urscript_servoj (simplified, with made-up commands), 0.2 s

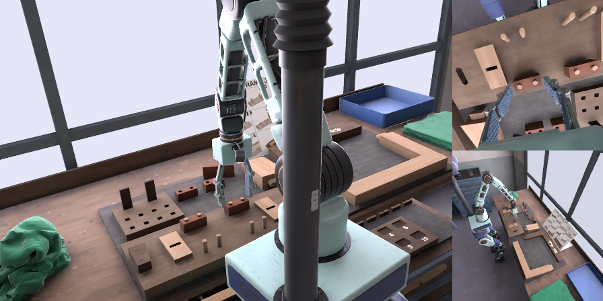R joints 2 26 -11 125 10 29 -16, 411 -78 94, 1 0 -100, 9 100 0, 80. Torso joints 376. Base. Camera -449 490 731, 76 -49 -43, -56 -82 -7
servoj([0.0302, 0.4491, -0.1979, 2.1858, 0.1814, 0.5117, -0.2749])
rq_move(108)
set_torso([0.376])
set_base([0.000, 0.000, 0.0000])

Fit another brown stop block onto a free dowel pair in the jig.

servoj([0.0029, 0.4701, -0.2347, 2.1017, 0.1963, 0.5831, -0.2853])
rq_move(89)
